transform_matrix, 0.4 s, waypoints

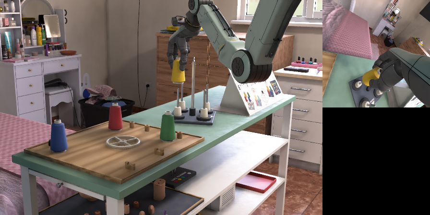R 609 -274 225, 0 0 -100, 86 -50 0, 35, tips 20 27 149, 31 82 150, 8 82 150, -13 51 67. Base. Camera -245 1083 464, 55 -80 -25, -82 -57 1
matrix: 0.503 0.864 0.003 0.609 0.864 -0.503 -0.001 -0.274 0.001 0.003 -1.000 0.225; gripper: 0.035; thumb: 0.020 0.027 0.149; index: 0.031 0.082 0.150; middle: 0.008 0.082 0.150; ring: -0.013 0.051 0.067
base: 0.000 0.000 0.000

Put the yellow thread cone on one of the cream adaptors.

matrix: 0.506 0.863 0.004 0.609 0.863 -0.506 -0.005 -0.274 -0.002 0.006 -1.000 0.214; gripper: 0.021; thumb: 0.021 0.040 0.147; index: 0.030 0.075 0.149; middle: 0.007 0.076 0.148; ring: -0.013 0.051 0.068
